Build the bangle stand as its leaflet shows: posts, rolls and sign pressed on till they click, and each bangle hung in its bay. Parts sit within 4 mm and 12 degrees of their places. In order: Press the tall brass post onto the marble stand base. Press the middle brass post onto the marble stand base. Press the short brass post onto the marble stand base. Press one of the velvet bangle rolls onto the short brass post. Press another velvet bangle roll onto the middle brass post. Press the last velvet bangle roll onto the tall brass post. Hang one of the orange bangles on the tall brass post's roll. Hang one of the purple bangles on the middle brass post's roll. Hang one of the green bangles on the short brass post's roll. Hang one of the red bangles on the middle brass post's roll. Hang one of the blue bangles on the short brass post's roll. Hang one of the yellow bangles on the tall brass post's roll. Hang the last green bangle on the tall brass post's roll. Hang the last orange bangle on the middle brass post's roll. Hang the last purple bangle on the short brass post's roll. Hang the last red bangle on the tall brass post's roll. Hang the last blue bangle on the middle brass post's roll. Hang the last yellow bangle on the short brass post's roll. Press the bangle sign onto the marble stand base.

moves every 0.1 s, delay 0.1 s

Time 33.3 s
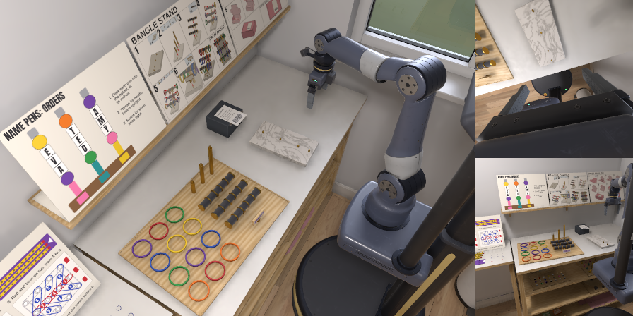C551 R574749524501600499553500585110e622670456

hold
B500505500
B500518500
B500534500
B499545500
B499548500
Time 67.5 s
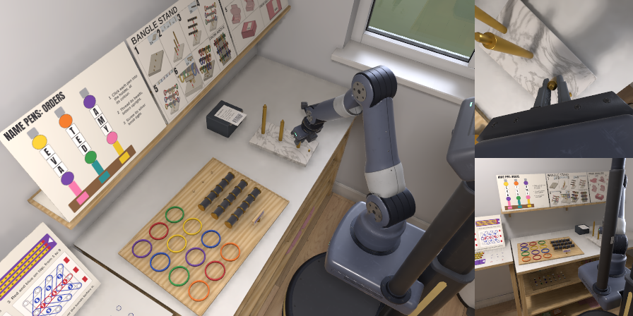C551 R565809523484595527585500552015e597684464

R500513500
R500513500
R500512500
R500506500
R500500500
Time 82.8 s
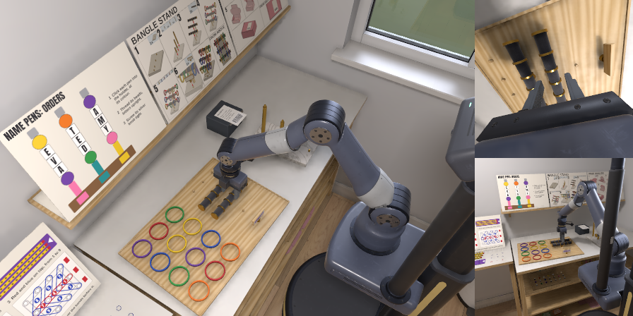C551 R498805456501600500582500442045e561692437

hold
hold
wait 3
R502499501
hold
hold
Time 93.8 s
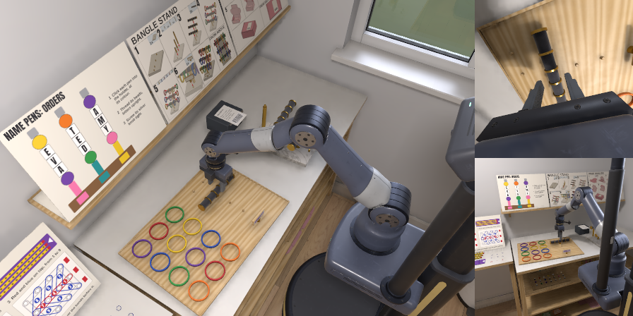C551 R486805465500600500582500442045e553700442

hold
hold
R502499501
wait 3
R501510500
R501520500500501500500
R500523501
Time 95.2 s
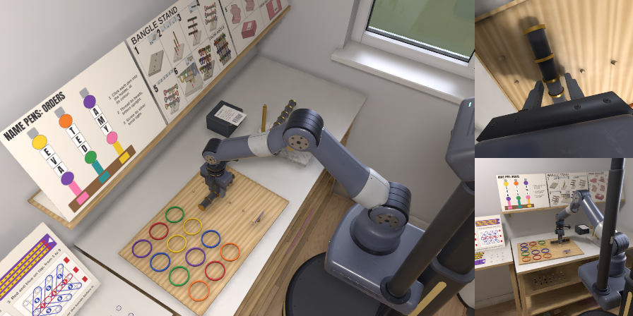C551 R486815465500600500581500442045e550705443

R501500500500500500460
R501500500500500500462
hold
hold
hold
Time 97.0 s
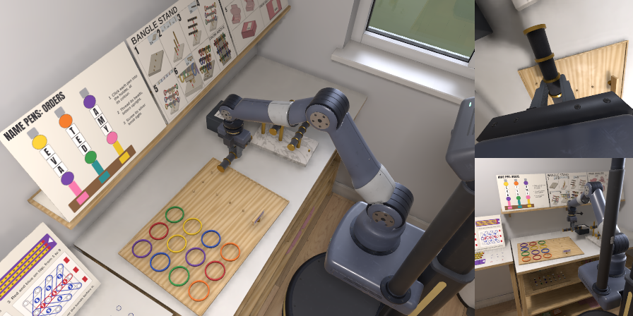C551 R504787493505600501583496445025e566693451

R538469542498496499500
R537473544498496500500
R535477547499497502500
R534481550500498503500
R533485551501498503500
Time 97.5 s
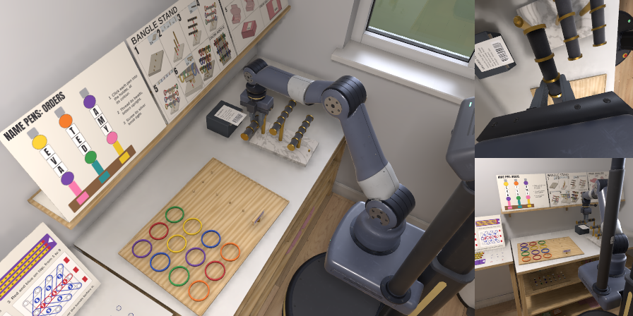C551 R523772518505600498587495450025e578690461

R529489546502499502500
R524492540502500502500
R513497528
R504503517501500501500
R500503507
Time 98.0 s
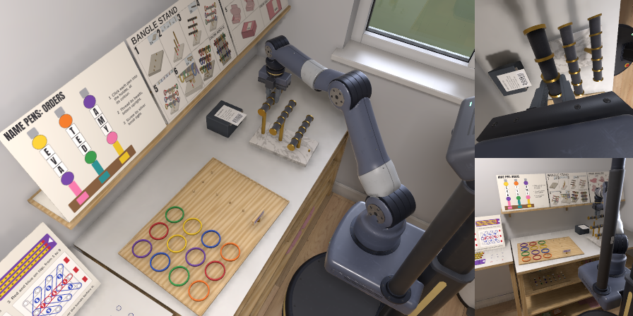C551 R537767541500600499588499452025e583694471

hold
hold
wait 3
R500499499
R500499498
hold
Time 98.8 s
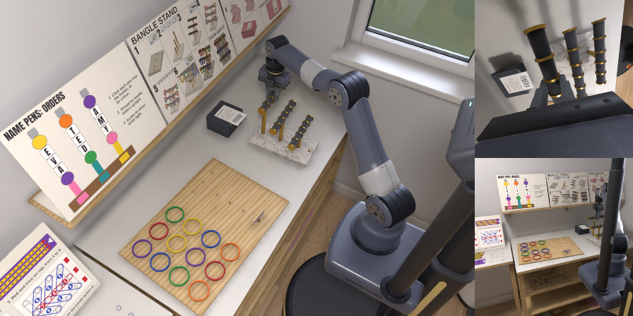C551 R537768543500600500588500452025e583696473

hold
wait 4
R493501499500499500500
R486503499
R485506499
R490507499
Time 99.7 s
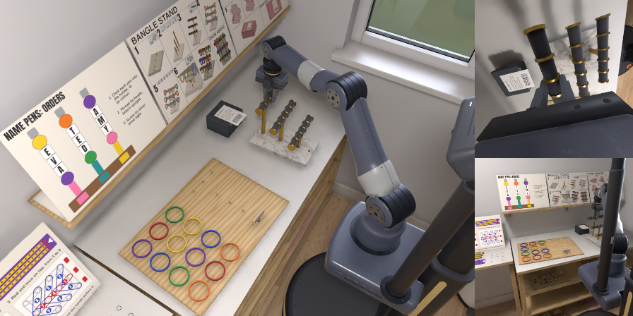C551 R533769542500600500588500452025e581697473

R495506500
R500506501
R502505500
R501503499
R501501499
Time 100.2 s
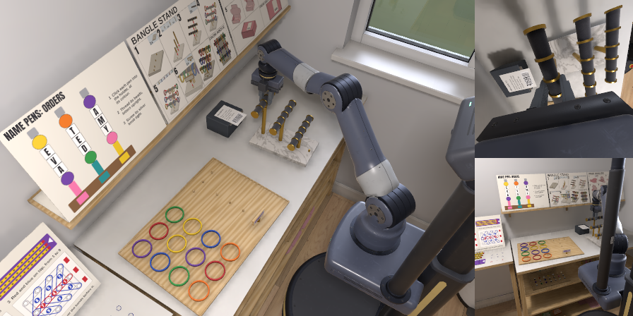C551 R530773542500600500588500452025e579700474

hold
hold
hold
R501503500
R501508500
R501510499
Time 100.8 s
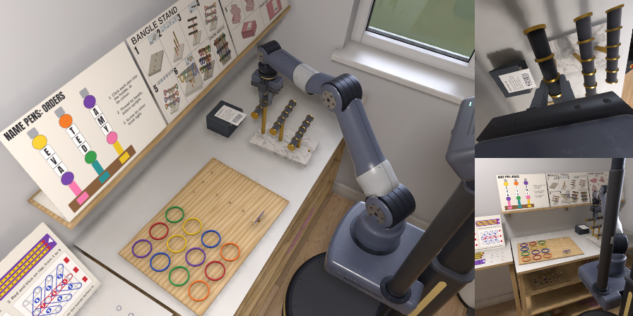C551 R530774542500600500588500452025e579700475

R501514499
R501515499
R501512499
R501504499
R501497499
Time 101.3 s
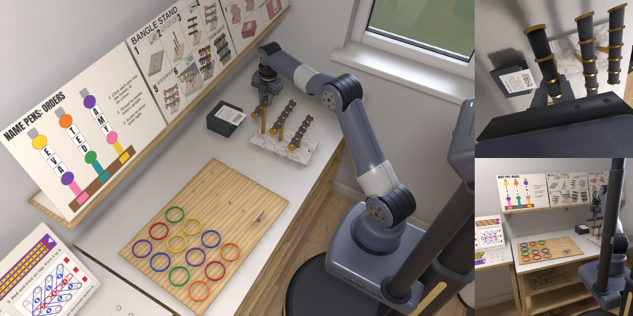C551 R530775542499600501588501452025e579700474

R501495499
hold
hold
R501495499500500500512
hold
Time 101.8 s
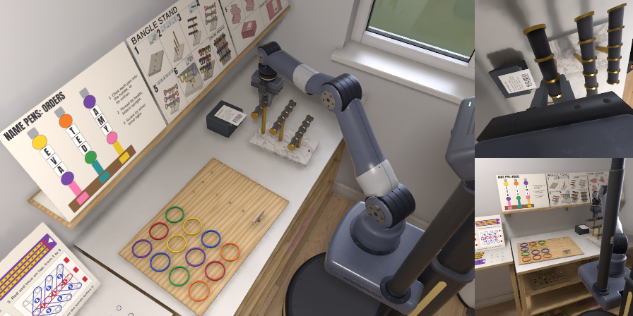C551 R530775543500600500588500452026e579700474

hold
R501501499
R501495498500500500505
R500486497500499500500
R497479493500498499508
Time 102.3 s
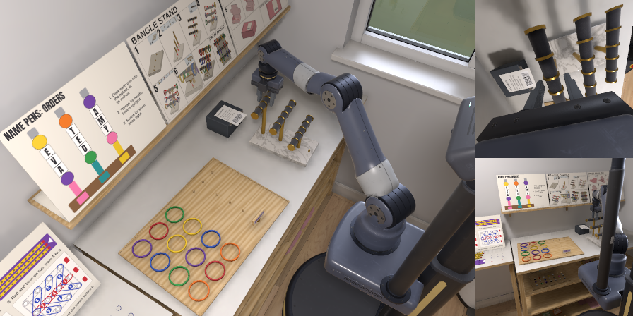C551 R530772542500600500588500453042e579699474

R493479484499496498500
R486484472500492498509
R480492459500487497500
R476500450500484496507
R475504446500482496500
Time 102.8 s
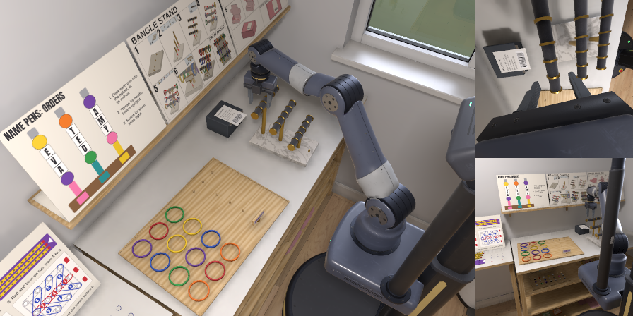C551 R523765528504600500594496467063e577694467

R476506443499481496506
R478508442500479495500
R479510442500478496504
R480511443500478496500
R481514444500478496500
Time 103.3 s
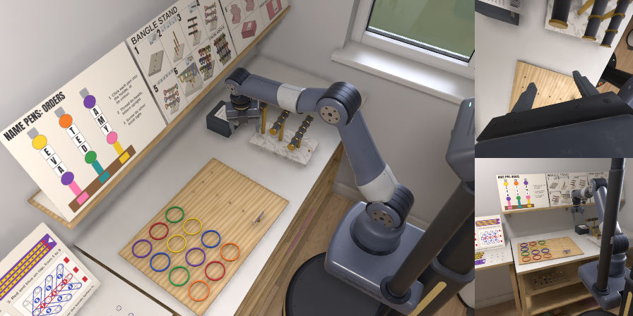C551 R510769497512599504599488505075e572688451

R482516443500476496500
R484518443500475497504
R485519443500475497500
R486520443500475497500
R486522443500475497500
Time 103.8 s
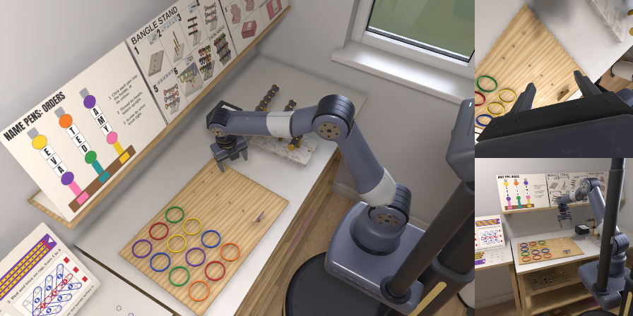C551 R500779466516598511585481548079e566687437

R486522444500475498500
R486521445500475499500
R487521444500475500500
R486520443499476502500
R485519443499477504500
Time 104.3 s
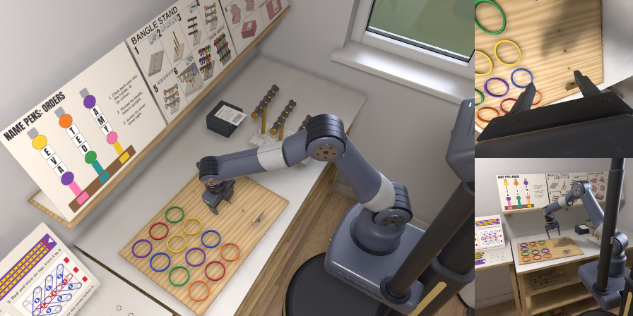C551 R492791435511598519553478582079e559690422

R485519442498478505500
R484518442497479507500
R483517441497479509500
R483515440496480512500
R483513439494481514500
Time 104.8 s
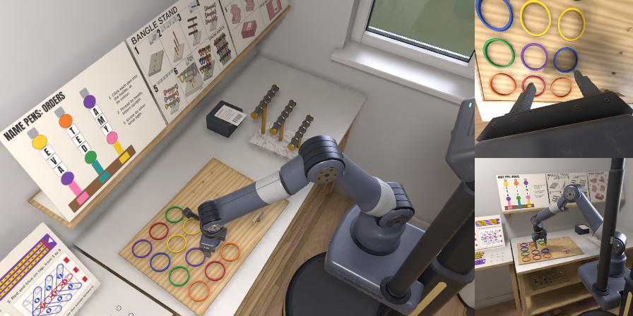C551 R483802403492598516517486597079e556694408

R483511442493483515500
R484510445492486516500
R487509457493490513500
R492510473495494509500
R496509488497497505500
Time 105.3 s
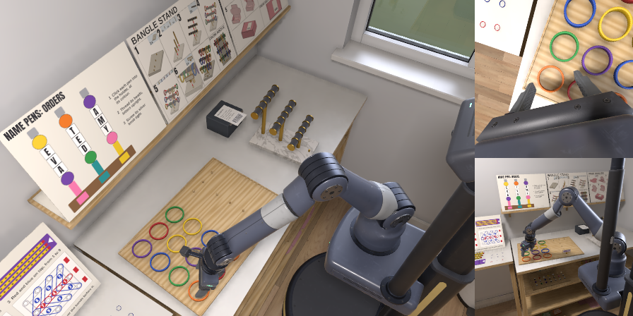C551 R475808375466594500493498600079e556697397

R499504497
R500500501499500501500
hold
hold
hold
